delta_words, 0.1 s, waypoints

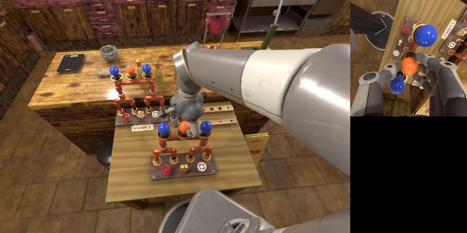R 40 520 319, 0 100 0, -45 0 89, 42, tips 0 -32 176, 30 24 177, 0 33 179, -30 23 177. Base. Head 32 55. Camera 922, 0 82 57, 100 0 0

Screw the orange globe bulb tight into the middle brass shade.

R left 2 down 2 cw 33 close 16t500508498i500501500m500490498r500499500 B500500500 E499500
